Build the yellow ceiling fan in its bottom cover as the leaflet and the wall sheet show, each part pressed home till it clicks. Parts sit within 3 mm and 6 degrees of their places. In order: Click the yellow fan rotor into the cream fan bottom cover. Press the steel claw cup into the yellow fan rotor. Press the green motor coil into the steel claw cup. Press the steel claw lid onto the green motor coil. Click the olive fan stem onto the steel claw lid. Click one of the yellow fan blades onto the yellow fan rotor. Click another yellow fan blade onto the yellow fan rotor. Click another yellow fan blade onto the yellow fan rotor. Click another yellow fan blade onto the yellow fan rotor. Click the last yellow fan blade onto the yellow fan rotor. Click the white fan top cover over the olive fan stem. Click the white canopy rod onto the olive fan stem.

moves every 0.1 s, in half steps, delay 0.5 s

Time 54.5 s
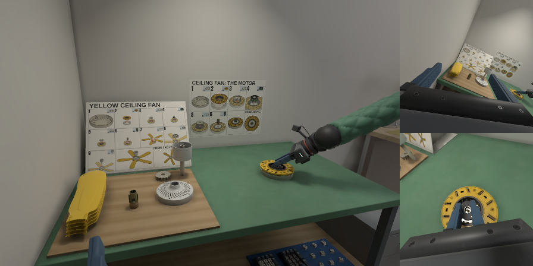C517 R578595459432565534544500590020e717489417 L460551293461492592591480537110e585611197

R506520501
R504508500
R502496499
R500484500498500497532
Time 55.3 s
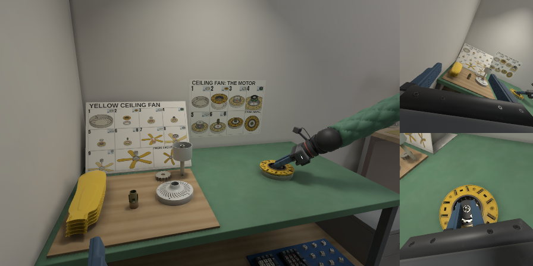C517 R579596459431564534544500590020e717489417 L460552293461492592591480537110e585611197

hold
hold
R500492500
R496478498
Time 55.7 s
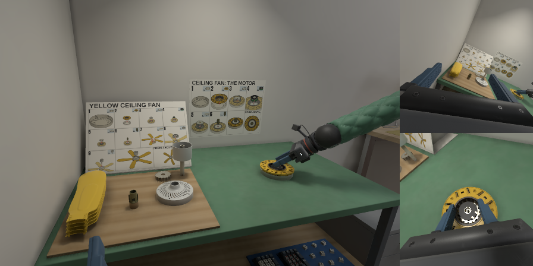C517 R578593459432565533544501590052e718489417 L460551293461492592591480537110e585611197

R484466493
R468458487
R449446478500502500500
R434438470500504500524
R429438461500508500500
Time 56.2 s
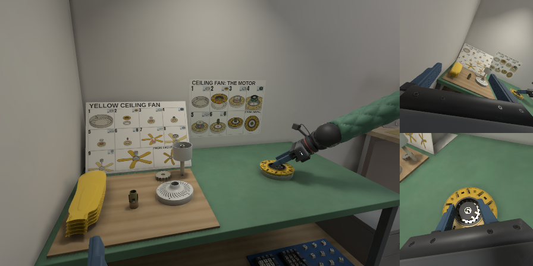C517 R578592459432565533544500590052e718488416 L460551293461492592591480537110e585611197

R426440452500510500500e453508538
R428448444500514500500e440508544
R427456435500520500500e422512553
R435474425500524500500e413518556
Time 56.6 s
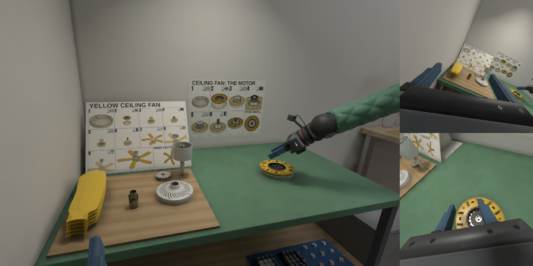C517 R571583456432565534545500589052e717488417 L460551293461492592591480537110e585611197

R439484420500528500500
R437492417499532498500
R434498419499534498500
R428502429500534500500
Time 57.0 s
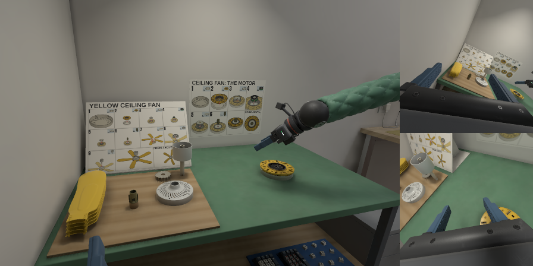C517 R556571447435566539551500586076e709489423 L460551293461492592591480537110e585611197

R422504435500534500500e312546553
R415502449499534498500e304542541
R405502457499534498500e297538529
R402502471499532498500
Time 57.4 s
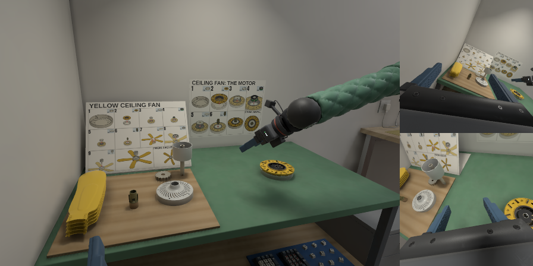C517 R540566428446567552570500572076e689494434 L460551293461492592591480537110e585611197

R399502478497532499500
R399502485498530501500
R398506487500528500500
R397510489500526500500
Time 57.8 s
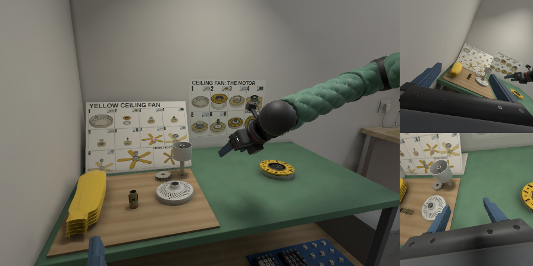C517 R523567416461567563585500553076e656503445 L460551293461492592591480537110e585611197

R401518488500522500500
R403528484500520500500e365528461
R412538484500516500500
R431540486
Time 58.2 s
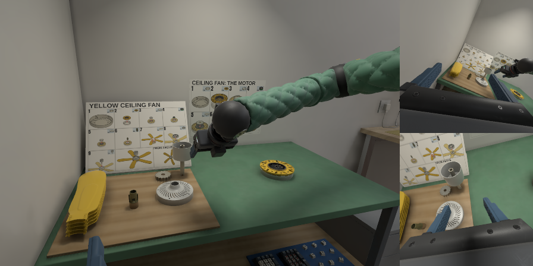C517 R501567412476568569595500532076e622510445 L460551293461492592591480537110e585611197

R454540498498502501500
R471542522
R480546548
R484546566
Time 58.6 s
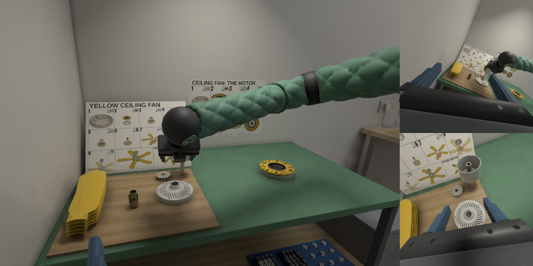C517 R480572409488568572599500516076e595516439 L460551293461492592591480537110e585611197

R489538566
R495528553
R498516532
R501506513501500502500
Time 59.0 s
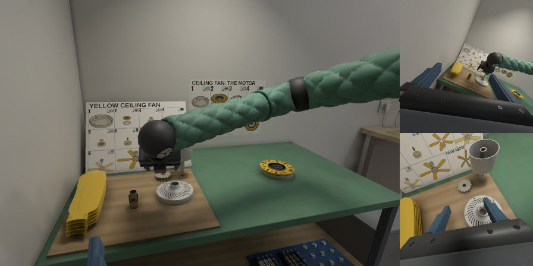C517 R470580410490569572599500514076e584521434 L460551293461492592591480537110e586611197

hold
hold
hold
hold
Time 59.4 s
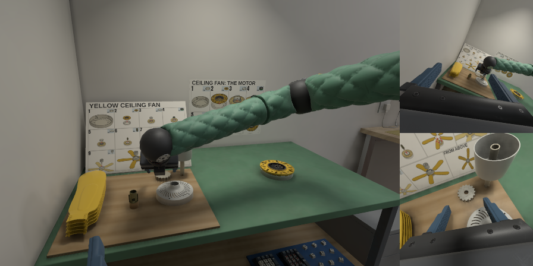C517 R467588422490569572599500514076e586522435 L460551293461492592591480537110e585611197

hold
R503498501
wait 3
R502504508
R502510518
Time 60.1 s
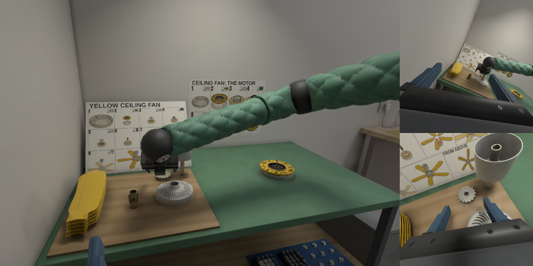C517 R467588423490568572599500514076e587523435 L460551293461492592591480537110e585611197

R500520531
R496526540
R496528543
R498528539
R500526531
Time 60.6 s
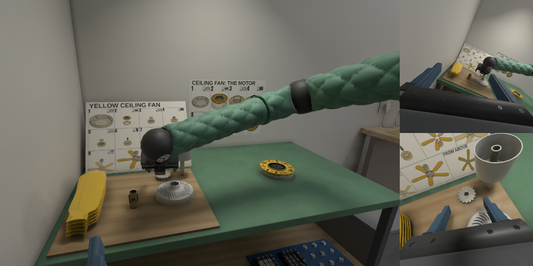C517 R467588424490568572599500514076e587522435 L460551293461492592591480537110e585611197

R500524526e480506491
R500520519e481502493
R499516514
R502510508
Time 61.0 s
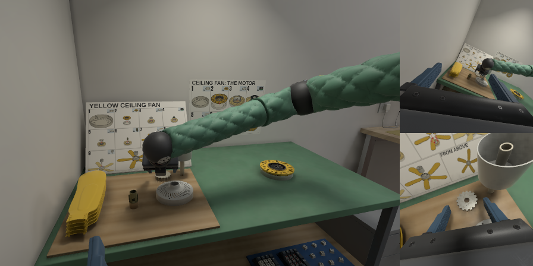C517 R466593431490568572599500514076e588524435 L460551293461492592591480537110e585611197

R502502503
hold
R503500501500500500469
hold
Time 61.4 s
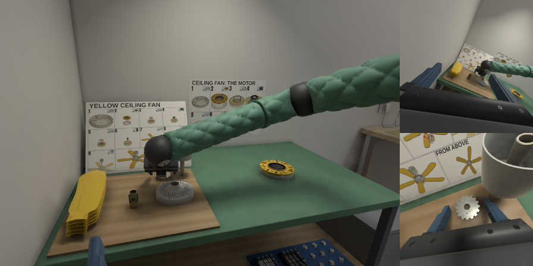C517 R465597437490568572599500514076e588524435 L460551293461492592591480537110e585611197

hold
hold
R502498499
R502492499
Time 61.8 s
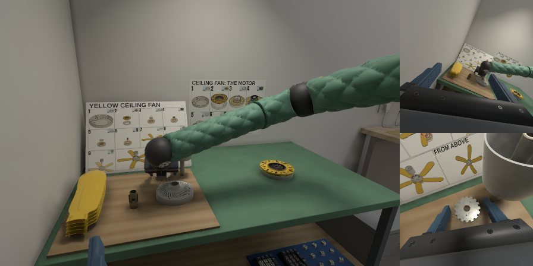C517 R465599438490568572599500514076e588525434 L460551293461492592591480537110e585611197

R502482496
R505474485
R507470472
R508472460
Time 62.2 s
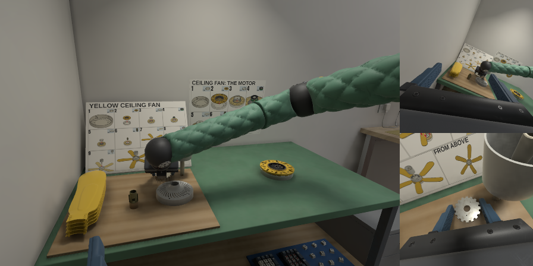C517 R465599438490568572599500514060e588525434 L460551293461492592591480537110e585611197

R509476454
R509482461
R506488475
hold
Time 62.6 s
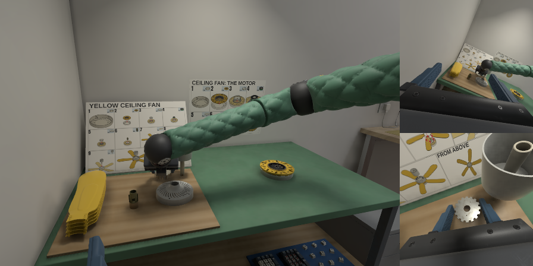C517 R465595436490568572599500514060e588524435 L460551293461492592591480537110e585611197

hold
R503500501
hold
hold
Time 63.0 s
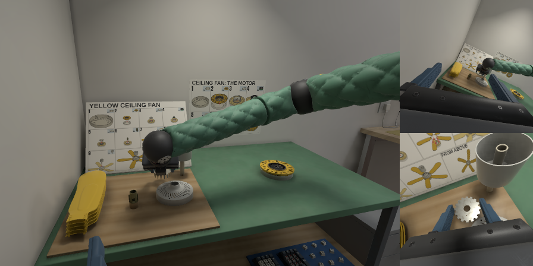C517 R467590428490568572599500514060e587523435 L460551293461492592591480537110e585611197

R503488501
R503474501
R503448501
R503426498
R503404501e484450508
R506392501
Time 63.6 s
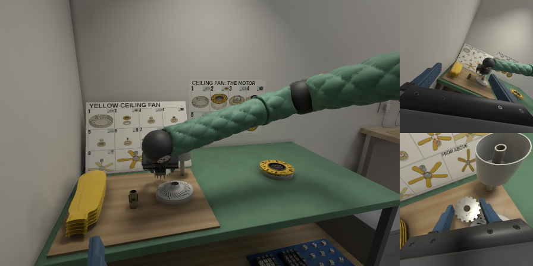C517 R467590427490568572599500514060e587523435 L460551293461492592591480537110e585611197

R512388504
R520388506
R534394510500500500500
R549396515500498500500
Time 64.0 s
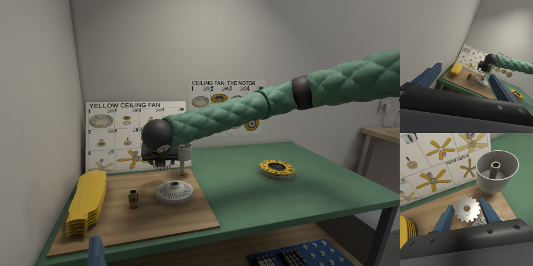C517 R467580427490568572599500514060e588518437 L460551293461492592591480537110e585611197

R565412518
R579424524500498500500
R592444528
R602456531500498500500e579470514
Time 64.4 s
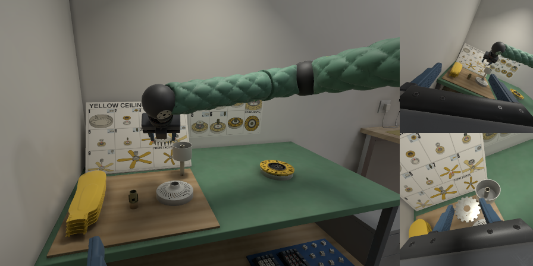C517 R468557427490568572599500514060e591507440 L460551293461492592591480537110e585611197

R610472533500498500500e596474514
R613486531500498500500
R613496531500498500500
R612498532500496500500
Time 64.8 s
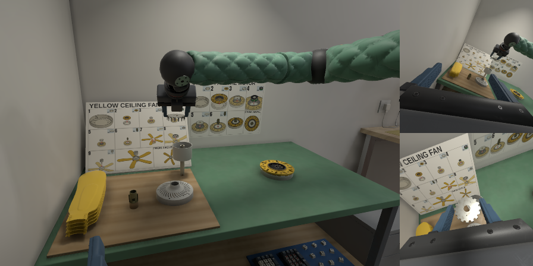C517 R479540430489568572599500516060e604498445 L460551293461492592591480537110e585611197

R613502534
R612502532499498498500
R612502532500498500500
R612502532500496500500
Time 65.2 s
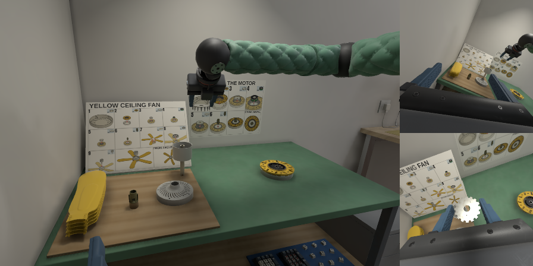C517 R502531437487568572598500518060e627493448 L460551293461492592591480537110e585611197

R614504533e617484468
R612508532500498500500
R610518533500498500500
R606532531
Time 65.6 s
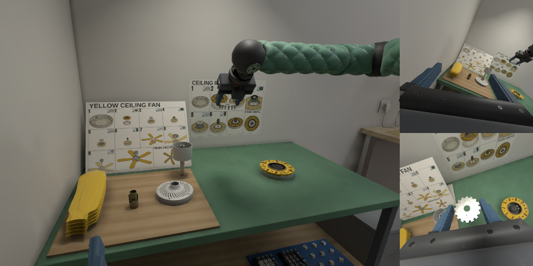C517 R525531444485568571598500520060e654492446 L460551293461492592591480537110e585611197

R599548528500498500500
R591566526500496500500
R576582521
R564596519
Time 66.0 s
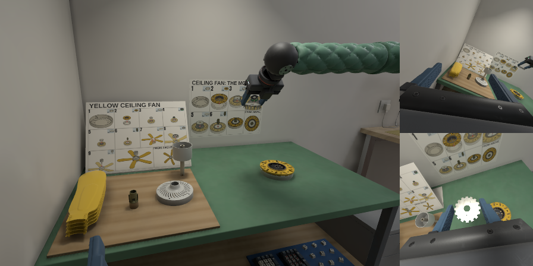C517 R548532451484568571598500522060e682489438 L460551293461492592591480537110e585611197

R545604512
R530612507500498500500
R517612504
R508612502
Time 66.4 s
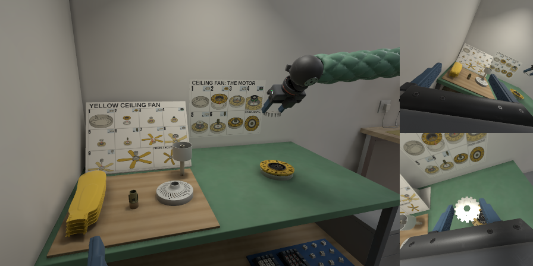C517 R568541457483568571597500524060e704488427 L460551293461492592591480537110e585611197

R504606500
R503588498e466524521
R503564498e471516518
R503538501
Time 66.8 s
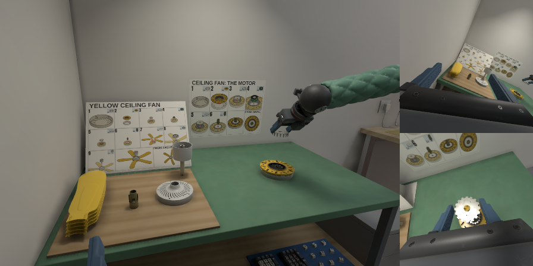C517 R578562460482568571597500525060e710489423 L460551293461492592591480537110e585611197

R503520501
hold
hold
hold
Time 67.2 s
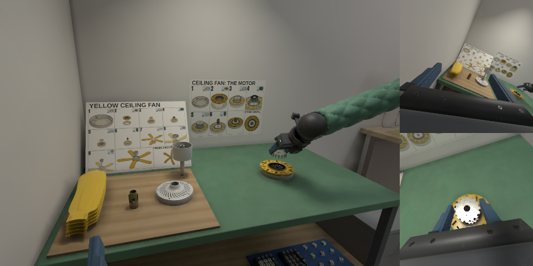C517 R579584460482568571597500525060e705494426 L460551293461492592591480537110e585611197

R503510501
R503518501
R502522499
R503520501
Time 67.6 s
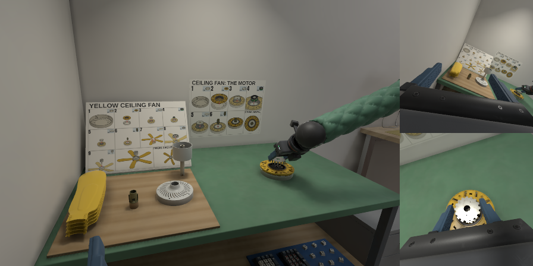C517 R579589460482568571597500525060e703496427 L460551293461492592591480537110e585611197

R503520501
R503520501500500500510
R502514499498500501509
hold
R502502499500500500500
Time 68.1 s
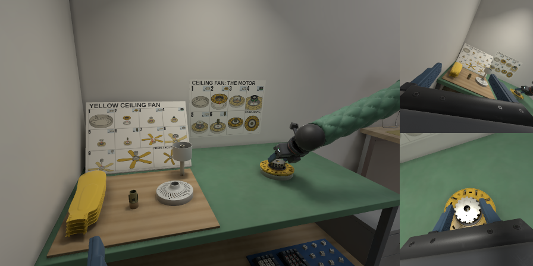C517 R579591460482568571597500525060e702497428 L460551293461492592591480537110e585611197

hold
R503496501
R503490501
hold
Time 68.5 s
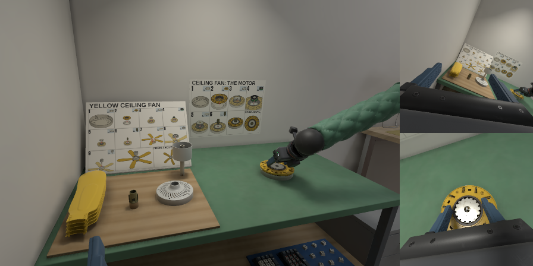C517 R579595460482569571597500525070e701498428 L460551293461492592591480537110e585611197

hold
hold
hold
hold
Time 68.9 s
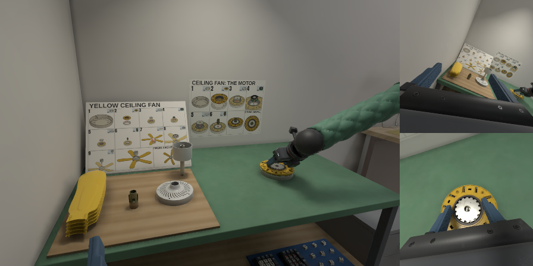C517 R579595460482569571597500525069e701498428 L460551293461492592591480537110e585611197

hold
R503502501
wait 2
R503502501500500500460
R503502501500500500460
R502502499500500500460
R502502499500500500479
hold
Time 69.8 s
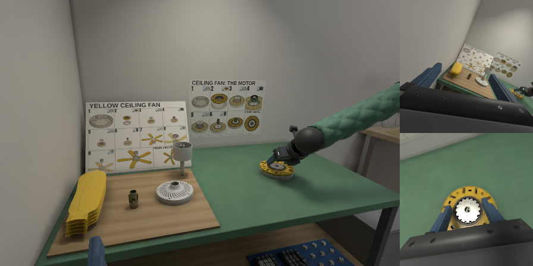C517 R579594460482569571597500525069e701497428 L460551293461492592591480537110e585611197

hold
R503504501
R503510501
R503516501
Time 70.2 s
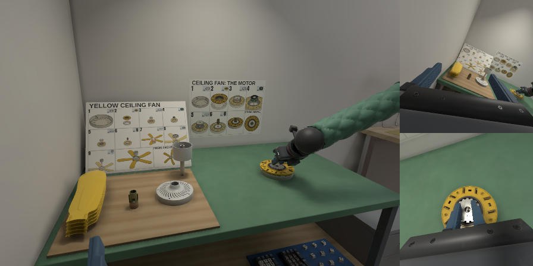C517 R579594460482569571597500525020e701498428 L460551293461492592591480537110e585611197

R502522499
R503526498
R504532500498500501500
R507534503
R508536502
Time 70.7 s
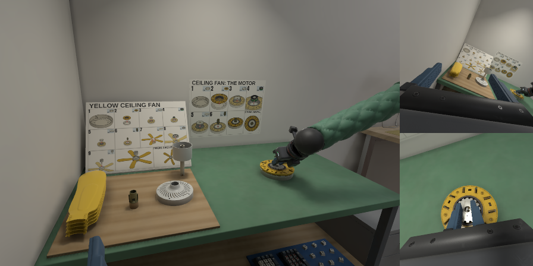C517 R579595460482569571597500525020e701498428 L460551293461492592591480537110e585611197

R508530502
R508518502
R507506503
R504496502
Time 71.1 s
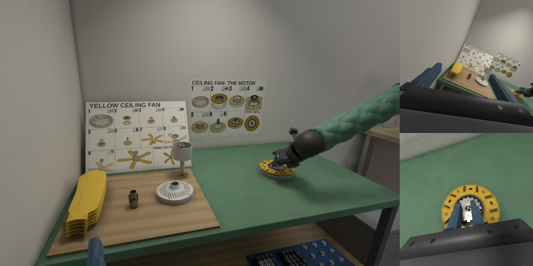C517 R579595459481567572597500525020e700499428 L460551292461492592591480537110e585611197

R503490501497500499540
R502490499497500499540
R502496499500500500540
R503500501500500500540
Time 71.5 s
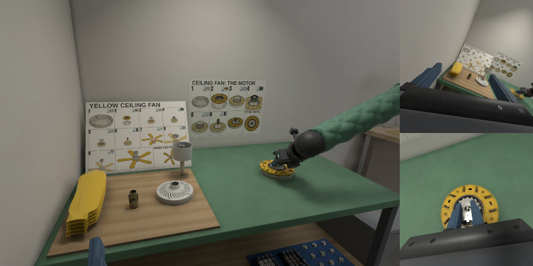C517 R579595460481567572597500525020e700499428 L460552293461492592591480537110e585611197

R503502501500500500523
hold
hold
hold
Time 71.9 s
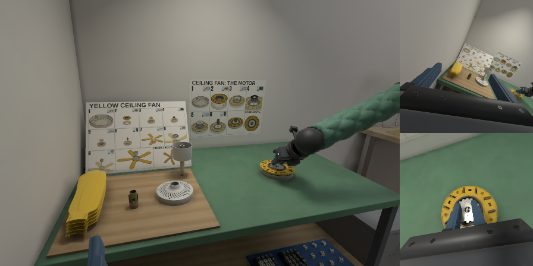C517 R579594460482569570597500525035e701498428 L460551293461492592591480537110e585611197

R502490499
R499480498
R490472495
R478470488
R456466475500496500500
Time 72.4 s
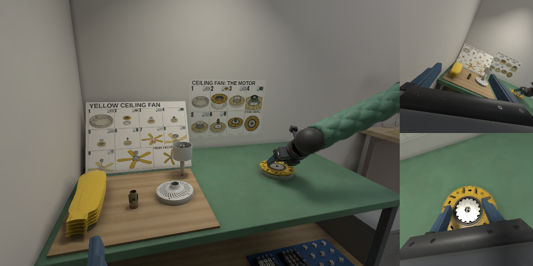C517 R579594460482568571597500525069e701498428 L460551293461492592591480537110e585611197

R436462464500492500472e454504528
R419464456501486502500
R411468451501482502500
R406478447500480500500
